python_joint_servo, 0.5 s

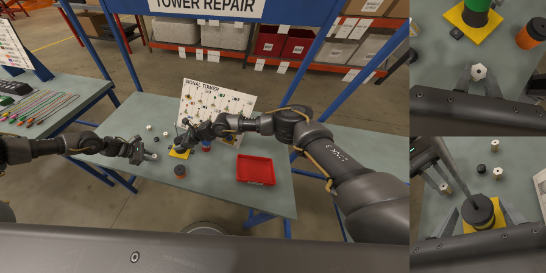R joints 75 4 -108 77 -18 -4 80, 553 162 83, 17 74 -65, 98 -22 0, 80. L joints 71 61 -111 99 -20 12 53, 483 288 28, 20 -65 -73, -95 -30 1, 25. Torso joints 777. Base. Camera 126 4 666, 62 3 -78, 5 -100 0
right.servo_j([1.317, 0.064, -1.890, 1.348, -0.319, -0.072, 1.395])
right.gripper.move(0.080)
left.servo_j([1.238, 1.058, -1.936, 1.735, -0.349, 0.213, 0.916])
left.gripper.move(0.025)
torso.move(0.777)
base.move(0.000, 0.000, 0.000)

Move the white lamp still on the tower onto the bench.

right.servo_j([1.315, 0.065, -1.889, 1.348, -0.315, -0.070, 1.393])
left.servo_j([1.214, 1.047, -1.935, 1.714, -0.331, 0.212, 0.904])
left.gripper.move(0.001)
